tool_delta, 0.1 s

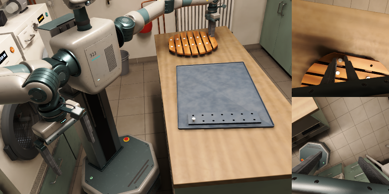R -288 547 464, 0 100 0, -56 0 -83, 128. L 401 741 1663, 0 100 0, 31 0 -95, 26. Base. Camera 791, -7 60 79, 99 12 0

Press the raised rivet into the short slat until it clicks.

R500501500500500500500 L499500498500500500507 B500500500
